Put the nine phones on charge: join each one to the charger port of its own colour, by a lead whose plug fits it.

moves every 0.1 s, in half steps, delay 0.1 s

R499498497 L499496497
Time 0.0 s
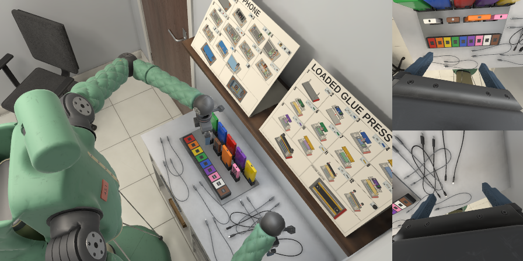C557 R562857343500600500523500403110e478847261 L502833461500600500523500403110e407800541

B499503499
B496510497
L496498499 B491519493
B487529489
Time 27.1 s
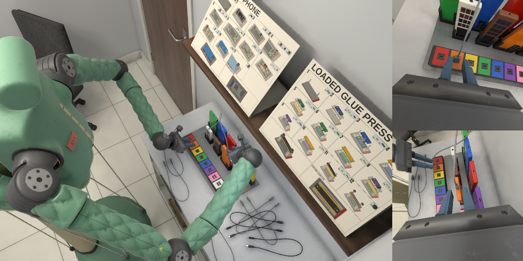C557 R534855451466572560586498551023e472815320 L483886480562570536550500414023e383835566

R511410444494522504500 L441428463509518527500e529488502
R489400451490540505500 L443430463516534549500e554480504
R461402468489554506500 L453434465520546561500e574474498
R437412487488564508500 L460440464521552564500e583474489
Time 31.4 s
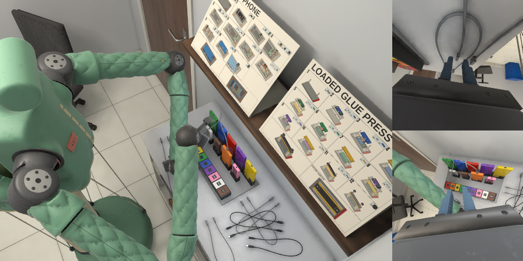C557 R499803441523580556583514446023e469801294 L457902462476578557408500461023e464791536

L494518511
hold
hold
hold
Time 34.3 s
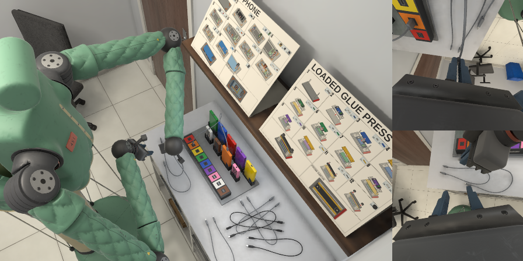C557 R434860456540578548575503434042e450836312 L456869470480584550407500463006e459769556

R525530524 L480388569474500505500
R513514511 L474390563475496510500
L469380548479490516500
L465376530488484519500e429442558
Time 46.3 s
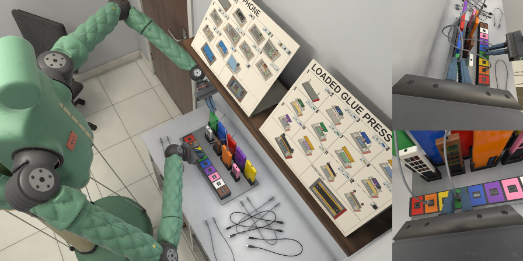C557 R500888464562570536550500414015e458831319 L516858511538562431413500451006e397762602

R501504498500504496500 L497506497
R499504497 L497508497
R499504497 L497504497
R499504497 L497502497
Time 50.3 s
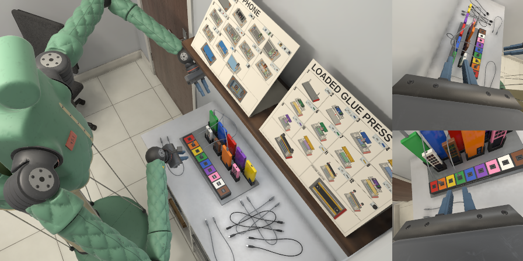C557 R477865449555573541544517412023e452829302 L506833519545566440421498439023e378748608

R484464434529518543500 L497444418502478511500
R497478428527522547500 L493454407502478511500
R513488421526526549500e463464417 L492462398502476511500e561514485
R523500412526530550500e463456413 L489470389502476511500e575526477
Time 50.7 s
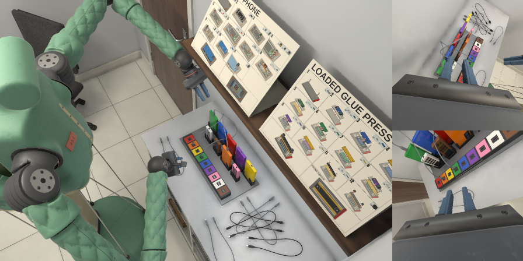C557 R475858436538578550522544413023e444825285 L505822502549570448432494427023e384744607

R536510405522534553500e464450416 L487482377500474511500e595530470
R543518403521534553500e466452427 L489490372501474509500
R553524400517534551500 L490502370501474509500
R556530399515534551500 L488512369502474507500
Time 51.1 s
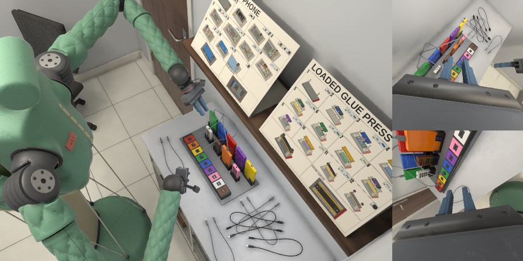C557 R483861416520581555481558421023e436815267 L504819477552575458446490416023e401749602

R560530399511534551500 L485522370502474505500e632558422
R560532399509534550500 L485530372503474503500e632564411
R564532398509534550500 L485536372504476501500e632570396
R561536401509534549500 L486542375503476499500e620580387
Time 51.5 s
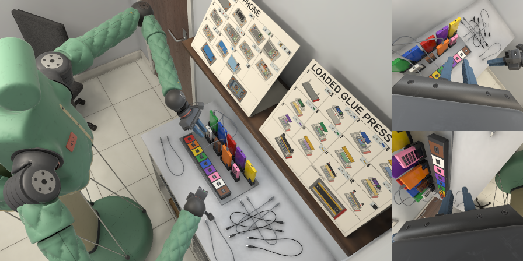C557 R496868396504581558443550435023e430807257 L502825451556577469463490408023e427761588

R560536403507532548500 L484546378503476497500e609582381
R560538405505530549500 L481552381504478495500e597590370
R560542409503528553500 L481556386505480493500e583586371
R557548417505528555500 L485558394503482493500e568580372
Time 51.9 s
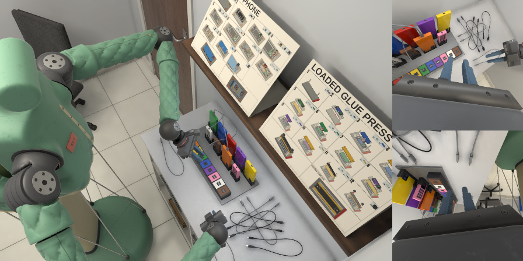C557 R510876376490577563416527453023e428804253 L499835426561577481478493403023e449778564

R540556447504524546500 L485550409502486494500e550566391
R515558489501516532500 L487536433501490496500e532550416
R495546518500506517500 L490518464e516526453
R492526521 L492508486
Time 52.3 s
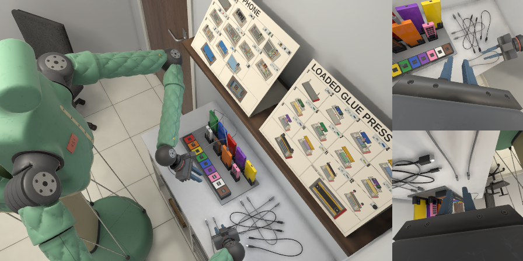C557 R517888367477571567406501466023e431808258 L497845408565575488487496401023e460791542

R494508511
hold
hold
hold
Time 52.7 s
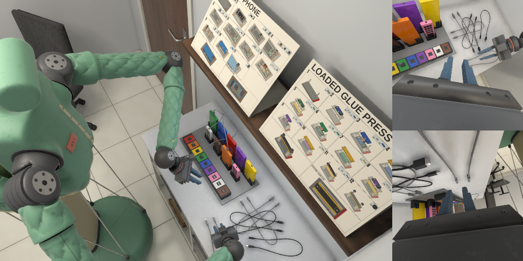C557 R516891369476570567406500466023e432811261 L497846407565575488487496401023e461793539

hold
hold
R498496506
L497498507
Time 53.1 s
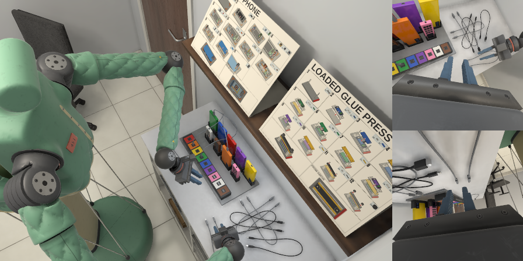C557 R516891368476570567406500466023e432811261 L497846407565575488487496401023e461793539

R498496506
hold
hold
hold
R492510514
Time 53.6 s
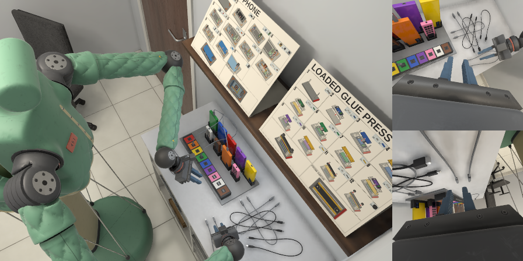C557 R516891369476571567406500466023e433811261 L497846408565575488487496401023e461793539

R489522530
R487532540
R488532538498500499500
R486536536
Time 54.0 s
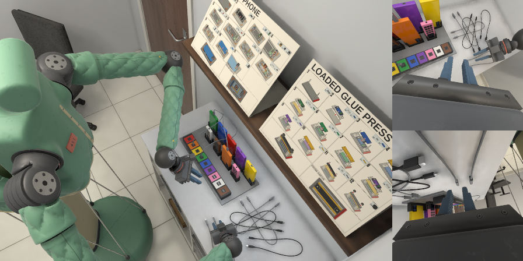C557 R515896375476571567406500466023e433814264 L497846408565575488487496401023e461793540

R489534530
R491532524
R490526520
R493514512
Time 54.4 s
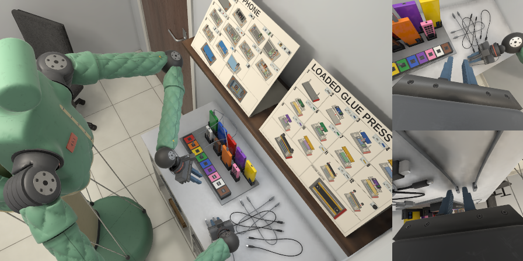C557 R513904380476571566406500466023e434818269 L497846408565575488487496401023e461793539

hold
hold
hold
R496504505500500500477 L499498502500500500519
hold
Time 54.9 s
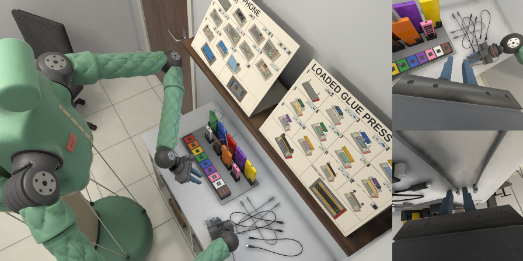C557 R513904381476571566406500466023e434819270 L497846408565575488487496401023e461793539

hold
hold
hold
hold
R496498505 L495502502500496500500
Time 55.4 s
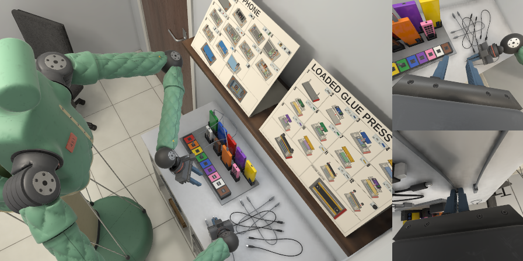C557 R513904381476571566406500466006e434819270 L497846408565575488487496401042e461793539

R497486501 L489510500500490500500
R498466499 L481524495501476498500
R499442497 L468540488501456496500e502568428
R498420499 L461560483504444495500e498586405
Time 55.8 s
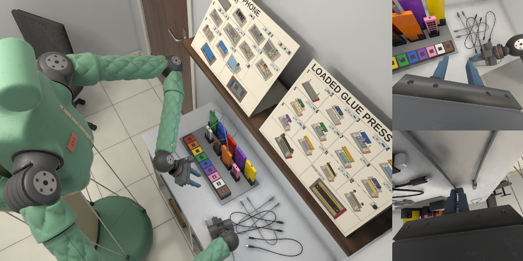C557 R513900381476571566406500466006e434818268 L495850407567575496499496400042e461797536

R497398503502502501500 L463574484507442492500e490592396
R497378507505502504500e511460476 L481574493510456491500e485572422
R494366515511504506500e512462479 L509558505507478494500e488538463
R493362525516502508500 L523534513e495508496
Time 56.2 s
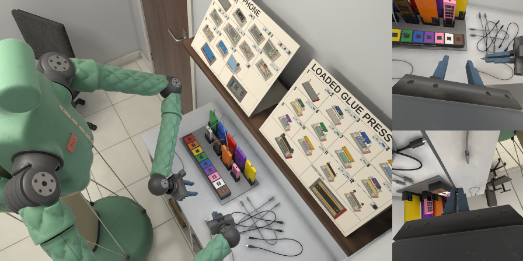C557 R512879381476569568406500467006e434811262 L490864404567571523533500406042e459814518

R490360532520502510500 L517518513500498500500e499500502
R486358536521502512500 L506506507
R482360536524500511500
R482362536525498512500
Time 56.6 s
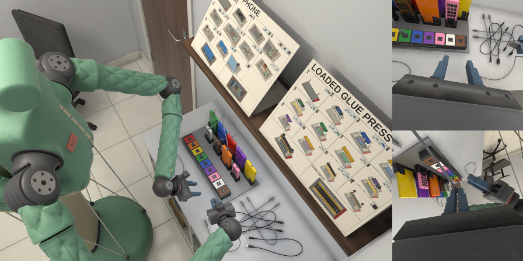C557 R510851387473558577405497469006e435804258 L494868406566571524534500406042e458815518

R481362538528498511500 L496496499
R480358542528498511500
R479358543526498510500e519498512
R482362542524498509500e524496516
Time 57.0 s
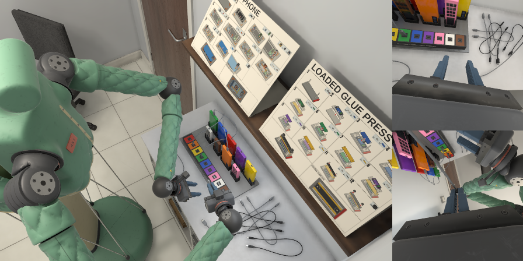C557 R507823394468541585406496467006e435802257 L494868405566571524534500406042e458815517

R484362543525496507500e527500519
R485360544523498507500
R490362543519498505500
R496364545516500502500
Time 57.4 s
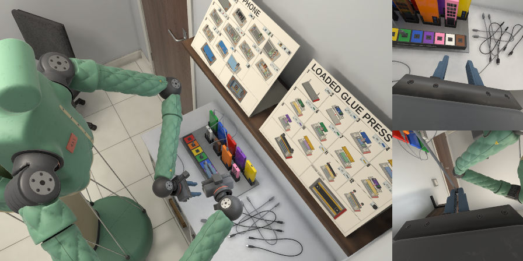C557 R504795403465525590407496465006e440801259 L494868406566571524534500406042e458815517

R500366549513502501500
R503374553509504499500
R507388554505504498500
R507414548e554476538
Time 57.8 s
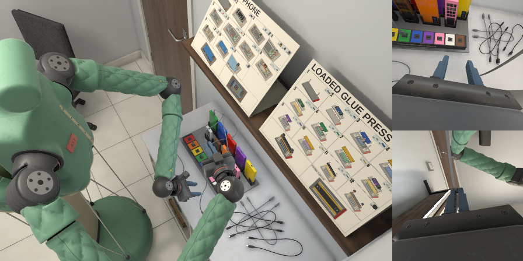C557 R504769412466518592406499465006e449797265 L494868406566571524534500406042e458815517

R505440536501502498500
R502470522
hold
R497496503
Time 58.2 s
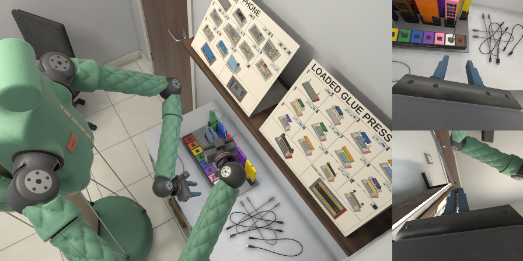C557 R506759419467518593406500466006e457793270 L494868406566571524534500406042e458816517

hold
hold
hold
hold
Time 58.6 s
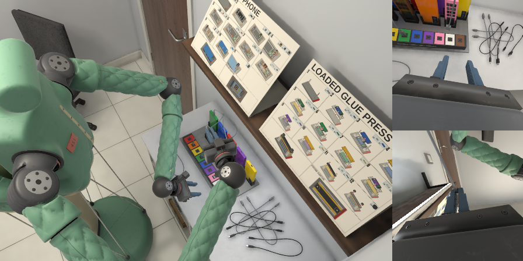C557 R506759419467518593406500467006e457793271 L494868406566571524534500406042e458816517

R496498505
hold
hold
hold
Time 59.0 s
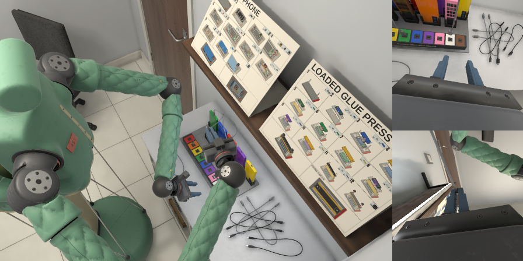C557 R506759419467518593406500467006e457793271 L494868406566571524534500406042e458816517

hold
hold
hold
hold
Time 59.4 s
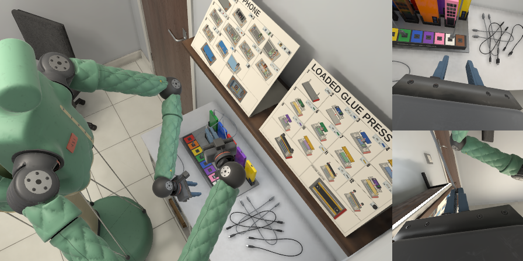C557 R506759419467518593406500467006e457793271 L494868406566571524534500406042e458816517

hold
hold
hold
hold
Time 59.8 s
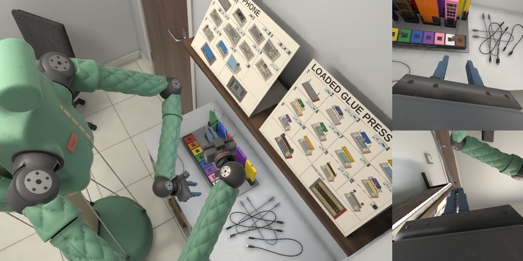C557 R506759419467518593406500467006e457793271 L494868406566571524534500406042e458816517

hold
hold
hold
hold
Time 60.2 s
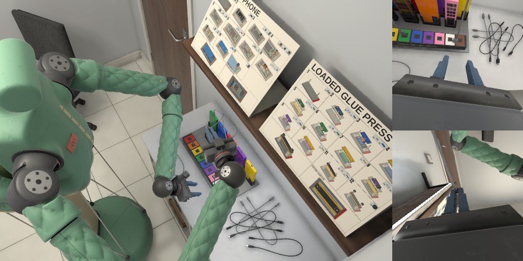C557 R506759419467518593406500467006e457793271 L494868406566571524534500406042e458816517

hold
hold
hold
hold
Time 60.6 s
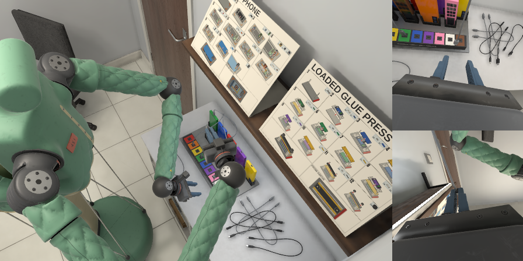C557 R506759419467518593406500467006e457793271 L494868406566571524534500406042e458816517

hold
hold
hold
hold
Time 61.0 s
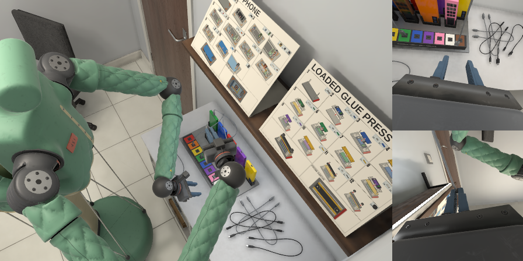C557 R506759419467518593406500467006e457793271 L494868406566571524534500406042e458816517

hold
hold
hold
hold
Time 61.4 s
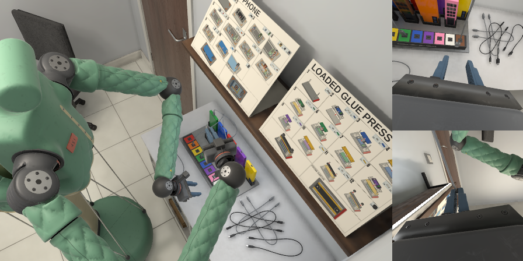C557 R506759419467518593406500467006e457793271 L494868406566571524534500406042e458816517

hold
hold
hold
hold
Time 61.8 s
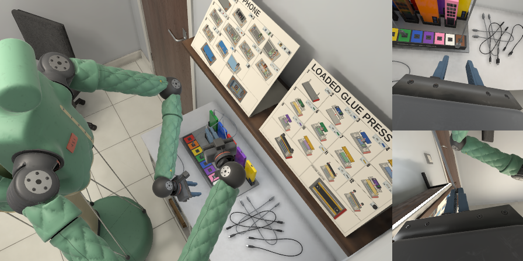C557 R506759419467518593406500467006e457793271 L494868406566571524534500406042e458816517

hold
hold
hold
hold
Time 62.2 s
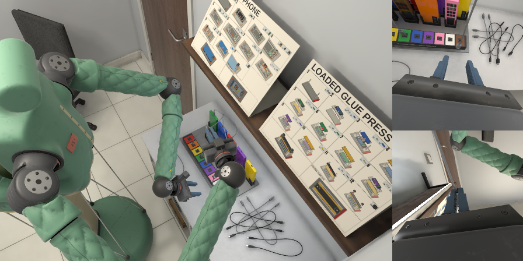C557 R506759419467518593406500467006e457793271 L494868406566571524534500406042e458816517

hold
hold
hold
hold
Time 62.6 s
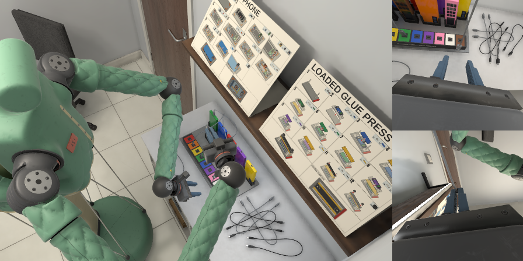C557 R506759419467518593406500467006e457793271 L494868406566571524534500406042e458816517

hold
hold
hold
hold
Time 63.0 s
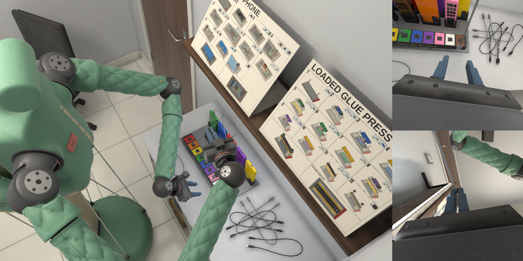C557 R506759419467518593406500467006e457793271 L494868406566571524534500406042e458816517

hold
hold
hold
L516512504504496495500
L534528506507494492500
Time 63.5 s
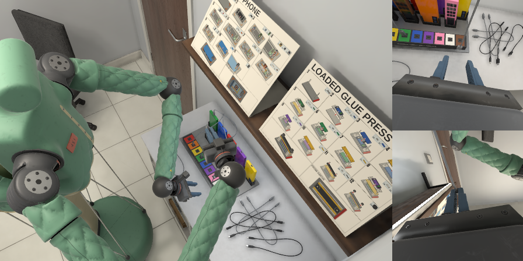C557 R506759419467518593406500467006e457793271 L494868406567570525534500406042e458816517

L545540511510492491500e506504474
L546540513510492491500e507500477
L546538515507494492500e504502484
L543536516e501504492
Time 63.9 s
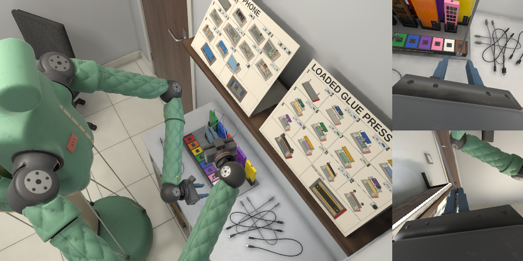C557 R506759419467518593406500467006e457793271 L503877408569564533540505408042e459816513

L536532518e499502497
L528524515
L515514510
hold
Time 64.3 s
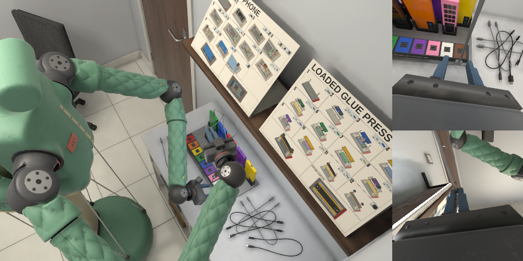C557 R506759419467518593406500467006e457793271 L511883411570563534540505409042e459817513

hold
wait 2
L497496501500500500460
L497496501500498500460
L497498501500498500460
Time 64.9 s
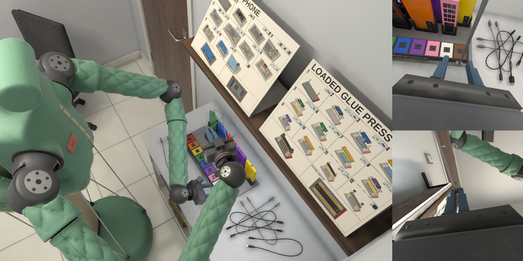C557 R506759419467518593406500467006e457793271 L511883411570563534540505409042e459817513

L497498501500500500475
hold
hold
R496500505
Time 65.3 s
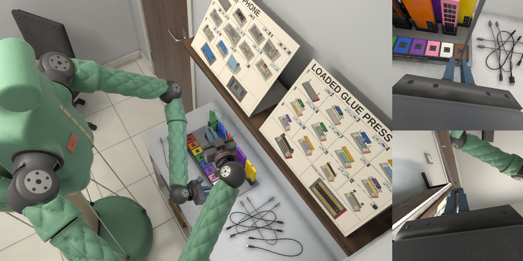C557 R506759419467518593406500467006e457793271 L511883411569563534541505409015e459817513

R498510512499500497500 L496490505
R500524523498502495500 L495476509498500499500
R501550548494502487500 L490448520496502499500e507476526
R503574570491502479500 L486420531496502500500e510464542
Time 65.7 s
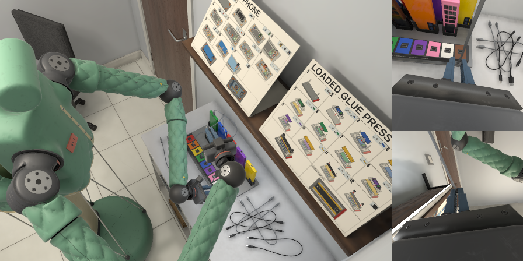C557 R506762421468519593406501467006e458794272 L511882411569563534541505409015e459817514

R505588588484504470500 L483392539494502500500e509454555
R508592597477508464500 L480378542492502499500e508450559
R512588597473510458500 L481372544492502499500e505448560
R516588598470512454500 L480370548493500502500e502446561
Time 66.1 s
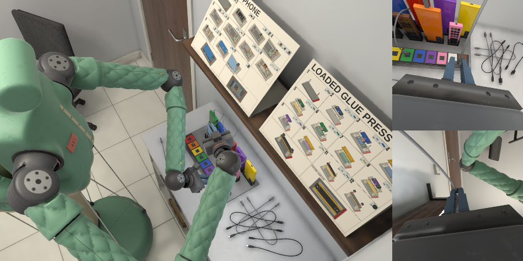C557 R508779437475533591406516469006e464795281 L508862418570565530539500408015e460808526

R523584597467516453500 L481372550493500502500e498446561
R528582596464518454500 L482376559493498502500e492444566
R533580594459518456500 L485398578495496502500e479450578
R536578591455520460500 L490430595499492504500e466460583
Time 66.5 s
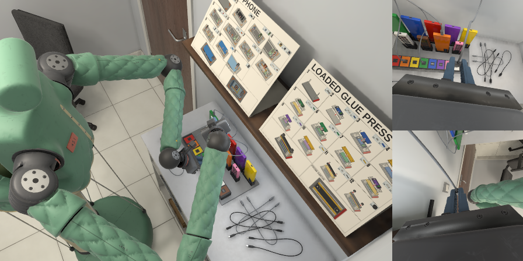C557 R512797457498557582412538471006e476789294 L504836428570567526538495408015e459796539

R537576587451522466500 L496502595500490504500e455484573
R537578587447524469500 L502568584502488505500e450510558
R537576578441524475500 L506612562504490506500e456534532
R534578569434524481500 L505628543505494504500e462542515
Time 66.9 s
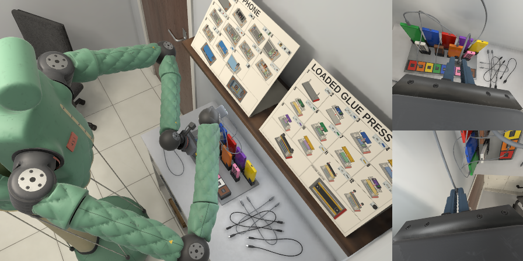C557 R520814475524577558419549468006e488782319 L503834447566569530544496410015e451792554

R528570556428522487500 L504630523503496503500e472546500
R521568546424520492500 L501632513e476548491
R512562535422518496500 L498630506500498500500e480550484
R504558523421516500500 L497622503500498500500e482548480
